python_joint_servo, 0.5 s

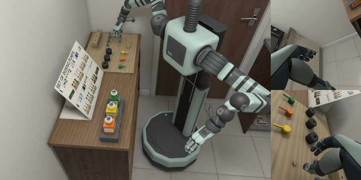R joints 71 127 75 82 34 -46 -135, 126 -633 98, 1 1 -100, 96 28 1, 29, tips 13 19 105, 20 61 106, 5 60 105, -8 34 55. L joints 128 112 77 132 80 7 -74, 340 418 193, 1 0 -100, -100 6 -1, 81, tips 13 10 103, 18 -89 104, 3 -89 105, -11 -90 102. Torso joints 775. Base. Camera 831 685 1067, -38 -57 -73, -84 55 0
right.servo_j([1.231, 2.222, 1.308, 1.431, 0.600, -0.801, -2.351])
right.gripper.move(0.029)
right.move_thumb(0.013, 0.019, 0.105)
right.move_index(0.020, 0.061, 0.106)
right.move_middle(0.005, 0.060, 0.105)
right.move_ring(-0.008, 0.034, 0.055)
left.servo_j([2.238, 1.961, 1.336, 2.306, 1.395, 0.120, -1.287])
left.gripper.move(0.081)
left.move_thumb(0.013, 0.010, 0.103)
left.move_index(0.018, -0.089, 0.104)
left.move_middle(0.003, -0.089, 0.105)
left.move_ring(-0.011, -0.090, 0.102)
torso.move(0.775)
base.move(0.000, 0.000, 0.000)

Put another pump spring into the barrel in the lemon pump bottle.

right.servo_j([1.346, 2.121, 1.094, 1.138, 0.514, -0.908, -2.366])
right.gripper.move(0.030)
right.move_index(0.020, 0.060, 0.106)
right.move_ring(-0.008, 0.033, 0.055)
left.servo_j([2.238, 1.962, 1.336, 2.306, 1.395, 0.120, -1.288])
